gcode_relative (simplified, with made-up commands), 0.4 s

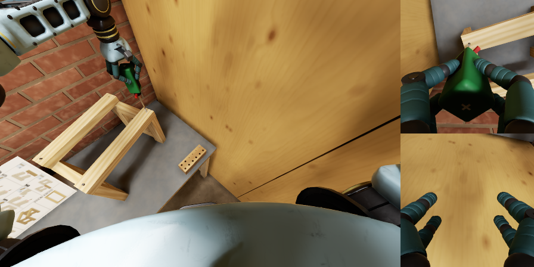R 445 -60 1558, 35 -28 -90, 64 77 1, 78, tips 19 -47 131, 19 47 131, -19 47 131, -19 -47 131. L 601 193 1258, 2 0 -100, -64 77 -1, 16, tips 21 15 128, 19 -17 129, -19 -16 129, -19 17 129. Base. Camera 122 -8 1596, 51 -7 -86, -13 -99 0

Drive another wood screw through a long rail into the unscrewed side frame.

T1 G91 G1 X-0.9 Y-0.7 Z0.2 A0.0 B0.0 C0.0 S77.4
T2 G91 G1 X-1.5 Y3.3 Z-7.9 A0.0 B0.0 C0.0 S1.3
